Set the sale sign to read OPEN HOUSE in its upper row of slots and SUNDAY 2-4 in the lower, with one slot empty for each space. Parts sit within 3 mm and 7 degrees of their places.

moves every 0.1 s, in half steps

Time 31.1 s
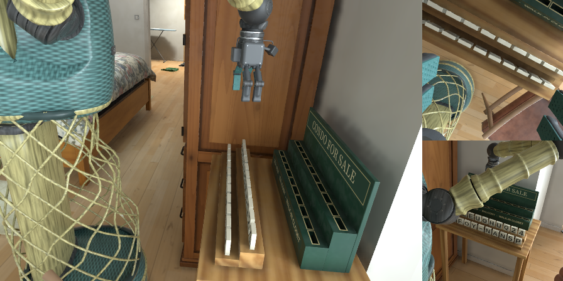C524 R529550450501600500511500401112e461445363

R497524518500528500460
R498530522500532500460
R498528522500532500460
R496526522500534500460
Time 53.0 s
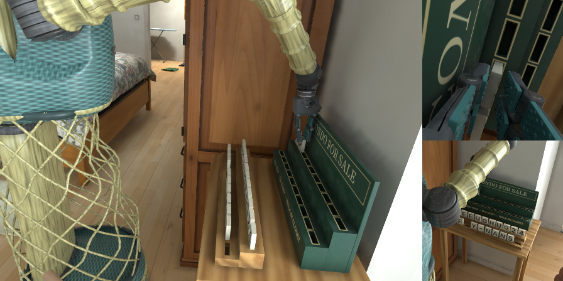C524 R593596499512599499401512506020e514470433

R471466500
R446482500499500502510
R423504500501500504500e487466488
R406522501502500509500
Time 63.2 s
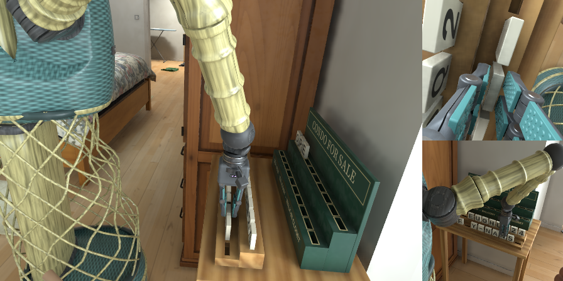C524 R522624419500600500400500506012e479467368

hold
hold
R500494500
R500478500500500500497
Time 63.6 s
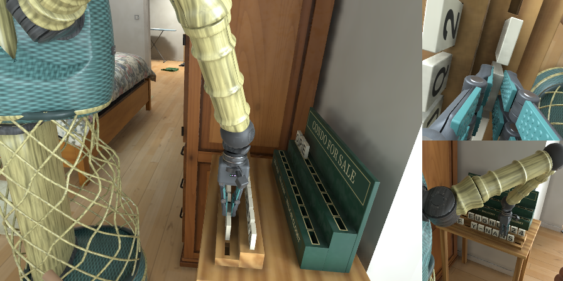C524 R522623419500600500400500506012e479466368

R500458500500500500504
R502434501
R507416504
R516406511
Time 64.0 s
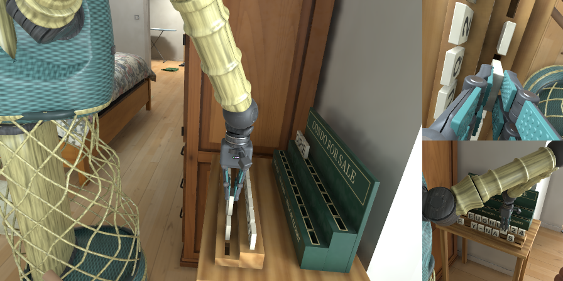C524 R523607419500600500400500505011e472459364

R528408520
R547432542501500498500
R566460562503500497500e536482543
R575478574504500495500
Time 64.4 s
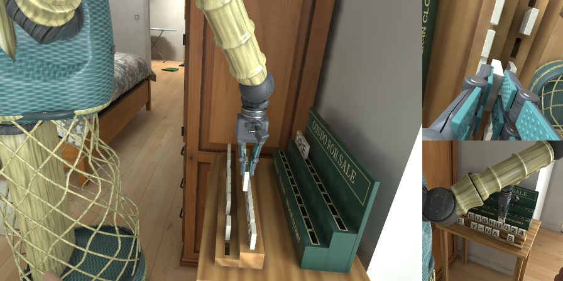C524 R535594429502600501400502506011e472451369

R576486579504500495500
R575488576504502495500
R575490576504502493500
R576490579504500493500
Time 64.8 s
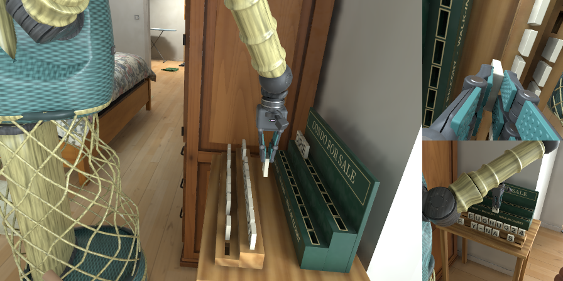C524 R551592446506600503400505506011e484452382

R576490579504500493500
R576490577504500493500
R578490573504500493500e544514560
R584494566506500493500e542520557
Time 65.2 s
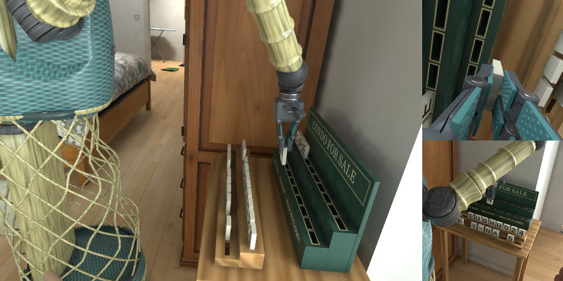C524 R568590463509599506401509507011e495455395

R591500556504500493500
R588508536
R578512517501500496500
R561512506503500497500
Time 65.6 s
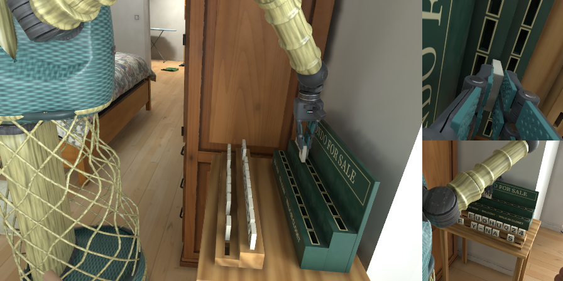C524 R586591470511599508401511507011e503463404

R543508501
R521504498
R506500500
hold
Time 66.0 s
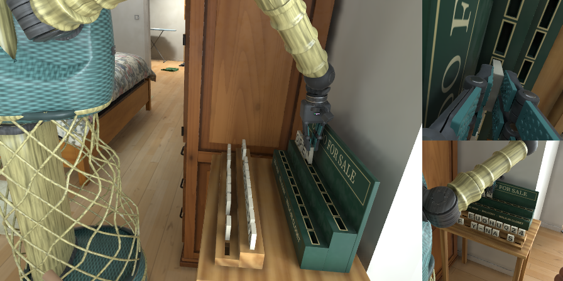C524 R591592470512599508401512507011e505467406

hold
hold
R499504502498500499500
R500506506
R500508508498500499500
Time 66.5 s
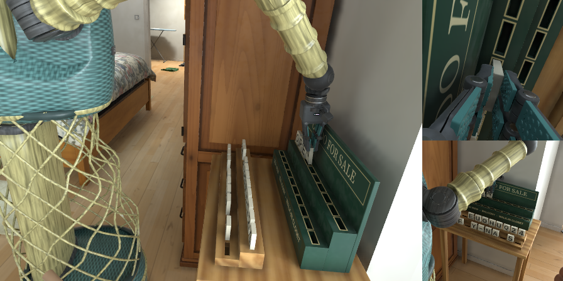C524 R591593470513599507401512507011e506467407

R498506506
R499506502
R501506498
R501504498
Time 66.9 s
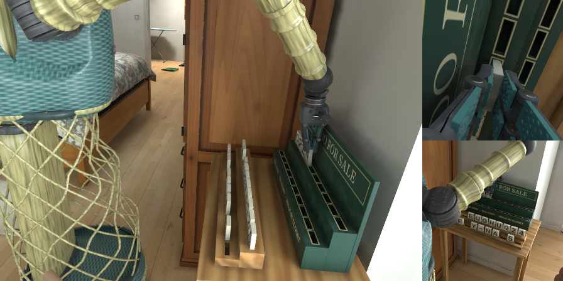C524 R591595470513599507401512507011e506468407

R500504500496500499500
R501506504492500500500
R505508505489500501500
R505508505492500500500
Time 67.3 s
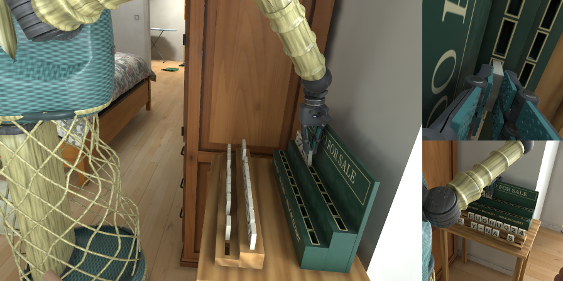C524 R591596471512599502401512506012e508468411

R503508505492500498500
R503508503494500498510
R503506503496500499508
R501506502
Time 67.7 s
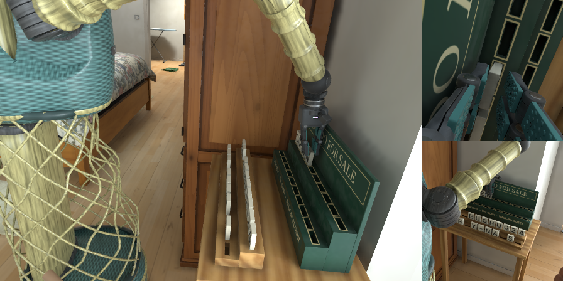C524 R592598472512599498401512506022e509468415

hold
hold
hold
hold
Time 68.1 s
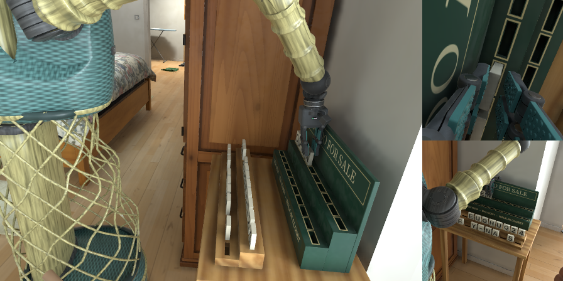C524 R592598472512599498401512506020e509468416

hold
R498482501
R492466500
R475464491e484468483
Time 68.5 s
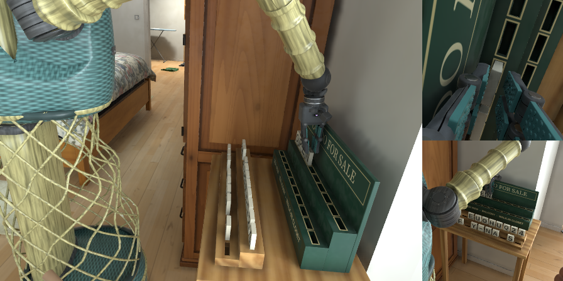C524 R591595472512599498401513506020e508465415

R456476480501500502510e478464473
R437498464501500504500
R421518454500500506500
R414526450500500508500
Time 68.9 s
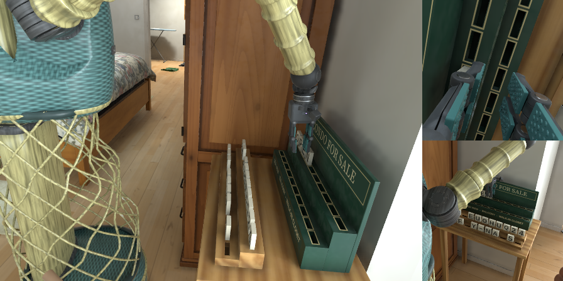C524 R578594465510599499401510505030e503459406

R416524450502500509500
R416524452502500509500
R414524452500500508500e471492455
R414524450500502508500e470492457
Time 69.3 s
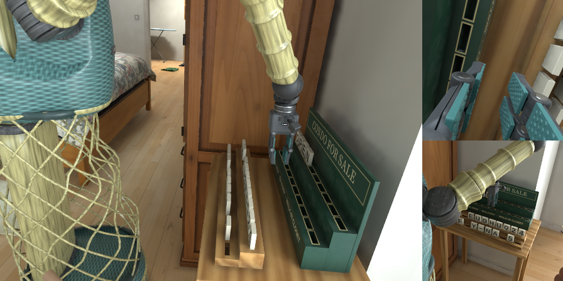C524 R559600454505600499400505505030e496457395

R417524455500500508500e472498457
R425528465500500506500e480502468
R438530477501500504500e489504480
R454528487
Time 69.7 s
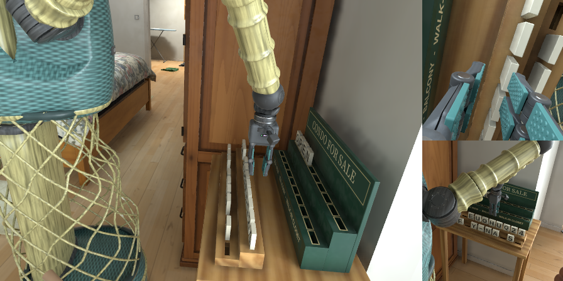C524 R543606445501600500400501506030e491457388

R468524497
R483514502
hold
hold
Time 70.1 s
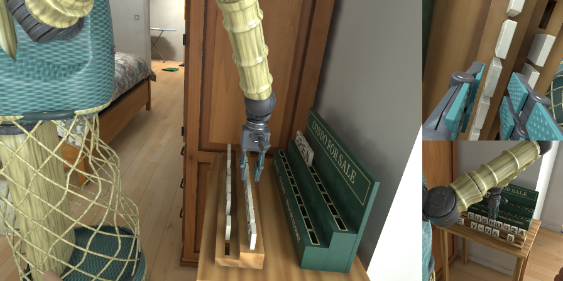C524 R539609445500600500400500506030e492457388

R500498500
R500502500
R499520502
R498536501500500500492
R500536500
